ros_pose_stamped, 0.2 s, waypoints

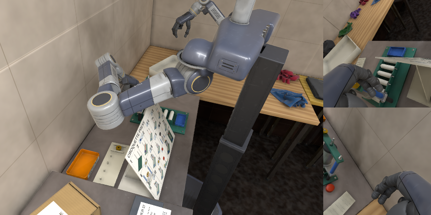R 421 -402 1238, 0 0 -100, 71 71 0, 42, tips 15 18 125, 24 76 125, 7 75 125, -10 41 66, -22 39 59. L 397 125 1084, 0 0 -100, 34 94 0, 43, tips 15 -18 124, 24 -76 126, 6 -76 125, -10 -41 66, -21 -39 60. Base. Camera -123 825 1744, 34 -69 -63, -85 -52 10
right_pose: {position: {x: 0.4213, y: -0.4025, z: 1.2379}, orientation: {x: -0.384, y: -0.923, z: -0.001, w: 0.001}}
right_gripper: {position: 0.0423}
right_thumb: {thumb_x: 0.0151, thumb_y: 0.0182, thumb_z: 0.1245}
right_index: {index_x: 0.0237, index_y: 0.0761, index_z: 0.1249}
right_middle: {middle_x: 0.0067, middle_y: 0.0750, middle_z: 0.1249}
right_ring: {ring_x: -0.0097, ring_y: 0.0406, ring_z: 0.0659}
right_little: {little_x: -0.0216, little_y: 0.0394, little_z: 0.0592}
left_pose: {position: {x: 0.3968, y: 0.1246, z: 1.0840}, orientation: {x: 0.173, y: 0.985, z: -0.002, w: 0.002}}
left_gripper: {position: 0.0428}
left_thumb: {thumb_x: 0.0153, thumb_y: -0.0178, thumb_z: 0.1240}
left_index: {index_x: 0.0239, index_y: -0.0756, index_z: 0.1257}
left_middle: {middle_x: 0.0059, middle_y: -0.0757, middle_z: 0.1252}
left_ring: {ring_x: -0.0096, ring_y: -0.0407, ring_z: 0.0658}
left_little: {little_x: -0.0215, little_y: -0.0393, little_z: 0.0597}
base: {forward: 0.0000, left: 0.0000, turn_left: 0.000}

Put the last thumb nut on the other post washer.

right_pose: {position: {x: 0.4214, y: -0.4029, z: 1.2380}, orientation: {x: -0.384, y: -0.923, z: -0.001, w: 0.001}}
right_gripper: {position: 0.0426}
right_thumb: {thumb_x: 0.0150, thumb_y: 0.0183, thumb_z: 0.1245}
right_index: {index_x: 0.0237, index_y: 0.0765, index_z: 0.1258}
right_middle: {middle_x: 0.0067, middle_y: 0.0751, middle_z: 0.1249}
right_ring: {ring_x: -0.0098, ring_y: 0.0402, ring_z: 0.0654}
right_little: {little_x: -0.0214, little_y: 0.0395, little_z: 0.0593}
left_pose: {position: {x: 0.3930, y: 0.1730, z: 1.0646}, orientation: {x: 0.246, y: 0.969, z: -0.001, w: -0.003}}
left_gripper: {position: 0.0431}
left_thumb: {thumb_x: 0.0154, thumb_y: -0.0176, thumb_z: 0.1240}
left_ring: {ring_x: -0.0096, ring_y: -0.0404, ring_z: 0.0652}
left_little: {little_x: -0.0213, little_y: -0.0394, little_z: 0.0597}
base: {forward: -0.0002, left: 0.0000, turn_left: 0.000}
